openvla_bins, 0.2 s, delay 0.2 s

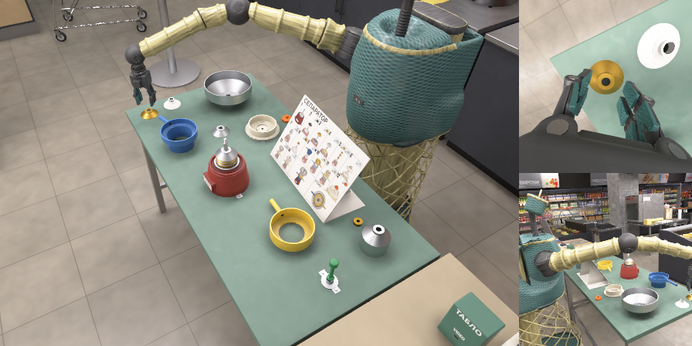R -533 -344 1905, 1 71 71, 99 11 -12, 54. Base. Camera 1192, 0 -70 -71

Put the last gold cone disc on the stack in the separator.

127 129 129 128 128 128 123 128 128 128
